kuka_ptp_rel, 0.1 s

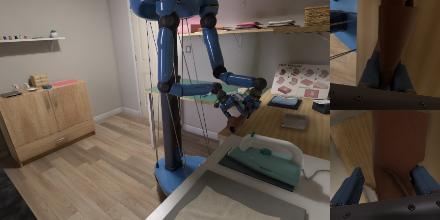R joints -42 -13 103 -33 -60 -38, 435 -34 888, 68 -1 -73, -73 1 -69, 78. L joints -18 15 77 5 -106 -72, 445 78 865, -27 1 -96, 96 -1 -27, 22. Torso joints 786. Base. Camera 831 -1129 1380, -63 69 -36, 76 65 -6

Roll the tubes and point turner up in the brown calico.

R: PTP_REL {A1 1.62, A2 1.51, A3 0.44, A4 4.07, A5 -3.93, A6 -3.78}
L: PTP_REL {A1 -0.33, A2 -1.53, A3 2.46, A4 -0.67, A5 1.53, A6 0.21}
L: GRIP(19.2)
